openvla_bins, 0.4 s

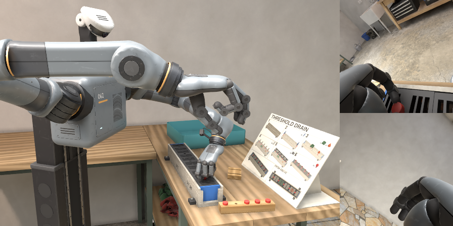R 116 18 568, 49 83 25, 86 -51 0, 31, tips 17 23 124, 26 71 124, 6 70 124, -13 40 66. L 138 254 1093, 0 98 19, 54 -16 83, 5, tips 17 -30 107, 25 -59 109, 6 -45 63, -14 -43 56. Base. Camera 565, 0 -98 -21

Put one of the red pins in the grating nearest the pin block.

128 128 128 128 128 128 83 128 128 128 128 128 128 128 128 128 128 128 128 129 134 129 128 128 128 0 128 128 128 128 128 128 128 128 128 128 128 128 128 128 128
